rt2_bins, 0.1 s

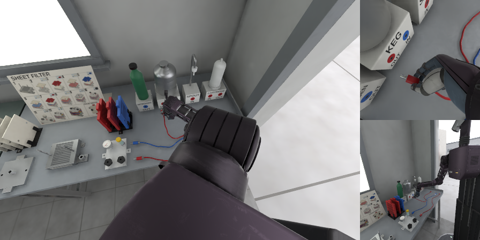R 394 -412 887, 72 17 -68, -50 -55 -67, 11, tips 14 24 105, 20 49 105, 5 48 105, -9 36 47, -18 35 43. Base. Head -61 59. Camera 83 -63 1560, 26 -45 -85, -87 -49 0

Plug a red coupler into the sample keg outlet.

0 128 122 124 133 129 120 255 128 128 128 128 128 128 128 128 128 128 128 128 128 128 128 128 128 128 128 128
